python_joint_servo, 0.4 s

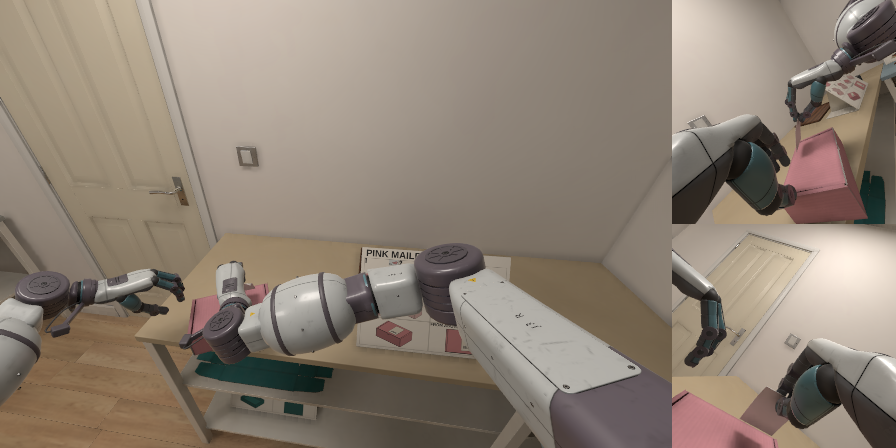R joints 86 11 -105 94 -13 -81 104, 763 196 991, 71 5 -71, 70 9 71, 0, tips 21 48 152, 29 64 154, 6 64 154. L joints 42 48 -20 76 109 -63 -68, 745 382 958, 23 -40 -89, -47 75 -46, 31, tips 21 -32 153, 30 -84 155, 6 -84 155. Torso joints 542. Base. Camera 153 -12 1543, 85 -11 -52, -13 -99 0
right.servo_j([1.497, 0.185, -1.837, 1.633, -0.231, -1.405, 1.817])
right.gripper.move(0.000)
right.move_thumb(0.021, 0.048, 0.152)
right.move_index(0.029, 0.064, 0.154)
right.move_middle(0.006, 0.064, 0.154)
left.servo_j([0.730, 0.841, -0.343, 1.335, 1.905, -1.094, -1.192])
left.gripper.move(0.031)
left.move_thumb(0.021, -0.032, 0.153)
left.move_index(0.030, -0.084, 0.155)
left.move_middle(0.006, -0.084, 0.155)
torso.move(0.542)
base.move(0.000, 0.000, 0.000)

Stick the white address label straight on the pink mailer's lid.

right.servo_j([1.491, 0.137, -1.838, 1.551, -0.236, -1.341, 1.837])
right.move_thumb(0.023, 0.059, 0.149)
right.move_index(0.029, 0.056, 0.151)
right.move_middle(0.007, 0.060, 0.152)
left.move_thumb(0.022, -0.032, 0.153)
left.move_middle(0.006, -0.083, 0.155)
